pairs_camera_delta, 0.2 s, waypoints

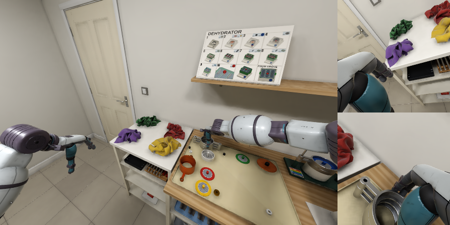R 306 218 896, 1 85 52, 18 -52 84, 96, tips 22 2 154, 33 119 156, 9 118 154. L -443 229 579, 0 88 47, -7 47 -88, 119, tips 21 14 152, 30 -130 154, 6 -130 154. Base. Camera 684, 0 -88 -47

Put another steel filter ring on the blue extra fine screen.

R: position x=+2 y=-6 z=-3 rotation rx=+0.1 ry=-0.5 rz=-0.2 grip=-15 thumb thumb_x=+0 thumb_y=+24 thumb_z=+0 index index_x=+0 index_y=-6 index_z=+1 middle middle_x=+0 middle_y=-17 middle_z=-1 | L: position x=+0 y=-1 z=+0 rotation rx=+0.1 ry=+0.2 rz=+0.2 | base forward=-1 left=+0 turn_left=+0.0
